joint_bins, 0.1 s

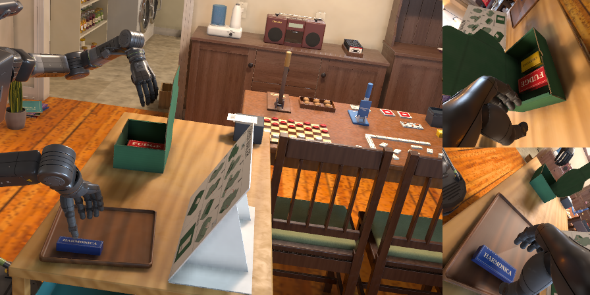R joints 79 70 -52 69 115 -95 -93, 496 -471 76, 20 0 -98, 0 100 0, 72, tips 15 3 124, 21 90 125, 4 91 125, -13 91 122, -28 92 108. L joints 77 60 -40 99 95 -84 -40, 524 292 143, 23 8 -97, -35 94 0, 30, tips 15 -24 124, 21 -69 126, 4 -69 125, -12 -70 121, -27 -72 109. Torso joints 183. Base. Camera 772 -1620 779, 2 93 -38, 99 2 12

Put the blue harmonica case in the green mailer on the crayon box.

128 128 128 128 128 128 128 192 128 128 128 128 128 128 128 128 128 128 128 128 128 128 128 128 128 128 128 128 128 128 80 128 128 128 128 128 128 128 128 128 128 128 128 128 128 128 128 128 128 128
